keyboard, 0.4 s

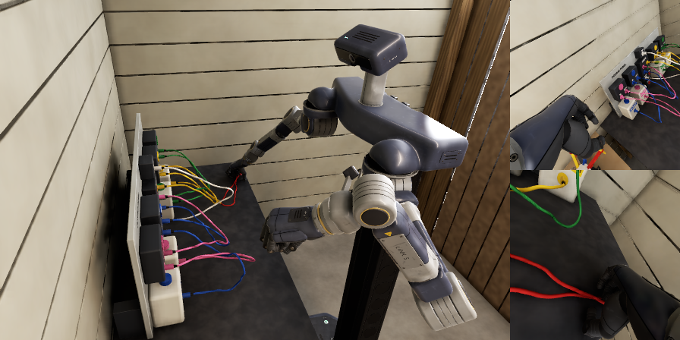R -76 1016 1618, 0 100 0, -91 0 42, 22, tips 17 21 106, 17 73 108, 6 43 74, -10 40 66, -21 39 59. L 58 503 554, -17 96 21, 95 22 -20, 12, tips 15 -28 124, 16 -66 125, 6 -44 75, -10 -40 66, -21 -39 59. Base. Camera 1014, 1 51 86, 100 -2 0

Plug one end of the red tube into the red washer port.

R> r18 s4 L> x1
